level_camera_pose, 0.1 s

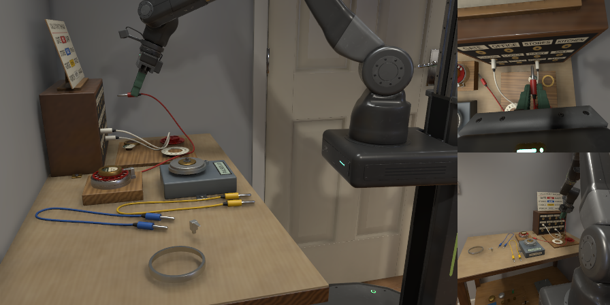R -281 177 1181, -40 91 -11, -26 0 97, 13. Base. Camera 363, 0 30 95, 100 1 0
R430544545460591489474500597013 B500500500

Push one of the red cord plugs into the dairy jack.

R425556548460591490475500597000
